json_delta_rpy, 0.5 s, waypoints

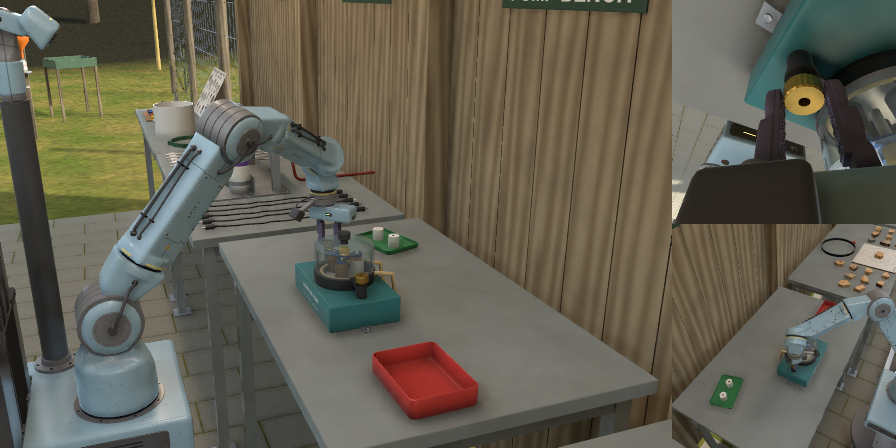R 549 228 116, 0 0 -100, 70 -71 0, 29. Base. Camera 91 -1230 671, 30 90 -32, 95 -32 -1

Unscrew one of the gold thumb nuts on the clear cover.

{"arm": {"position": {"x": -3.6, "y": -14.6, "z": -0.9}, "rotation": {"roll": 0.1, "pitch": 0.5, "yaw": 61.2}, "grip": 0.29}}
